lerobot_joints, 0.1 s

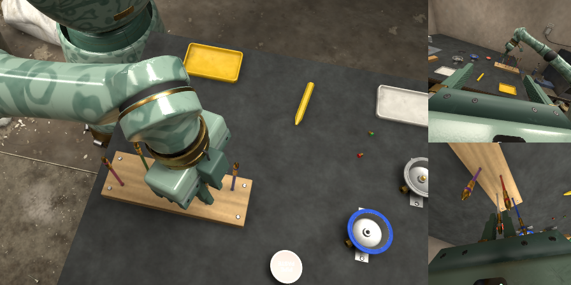R joints 128 21 -88 59 128 -106 50, 735 -150 111, 26 11 -96, -39 92 0, 14. L joints -47 72 100 141 141 -35 173, 455 258 241, 67 -74 -10, -74 -67 6, 110. Torso joints 105. Camera 861 -238 627, -32 24 -92, 60 80 0
{"right_j1.pos": 127.5, "right_j2.pos": 20.9, "right_j3.pos": -88.1, "right_j4.pos": 58.7, "right_j5.pos": 127.8, "right_j6.pos": -106.4, "right_j7.pos": 49.5, "right_grip.pos": 13, "left_j1.pos": -47.4, "left_j2.pos": 72.4, "left_j3.pos": 100.2, "left_j4.pos": 141.1, "left_j5.pos": 140.6, "left_j6.pos": -35.4, "left_j7.pos": 172.9, "left_grip.pos": 100, "t1.pos": 104.6}

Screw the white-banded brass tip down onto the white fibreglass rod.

{"right_j1.pos": 123.4, "right_j2.pos": 19.1, "right_j3.pos": -79.3, "right_j4.pos": 51.2, "right_j5.pos": 131.9, "right_j6.pos": -113.4, "right_j7.pos": 17.2, "right_grip.pos": 13, "left_j1.pos": -47.4, "left_j2.pos": 72.4, "left_j3.pos": 100.1, "left_j4.pos": 141.1, "left_j5.pos": 140.6, "left_j6.pos": -35.4, "left_j7.pos": 172.8, "left_grip.pos": 100, "t1.pos": 104.6}
